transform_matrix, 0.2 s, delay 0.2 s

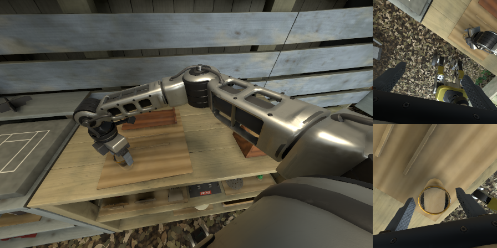R 451 55 82, 0 -1 -100, -85 -53 0, 80. L 361 258 506, 0 0 -100, 0 -100 0, 110. Base. Head -28 44. Camera 112 -39 496, 63 -34 -70, -47 -88 0
right matrix: 0.526 -0.850 0.004 0.451 -0.850 -0.526 -0.006 0.055 0.007 0.000 -1.000 0.082; gripper: 0.080
left matrix: 1.000 0.000 0.000 0.361 0.000 -1.000 0.000 0.258 0.000 0.000 -1.000 0.506; gripper: 0.110
base: 0.000 0.000 0.000
head: -0.492 0.769

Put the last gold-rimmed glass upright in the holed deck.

right matrix: 0.526 -0.850 0.004 0.451 -0.850 -0.526 -0.006 0.055 0.007 -0.001 -1.000 0.083; gripper: 0.069
left matrix: 1.000 0.000 0.000 0.361 0.000 -1.000 0.000 0.258 0.000 0.000 -1.000 0.507
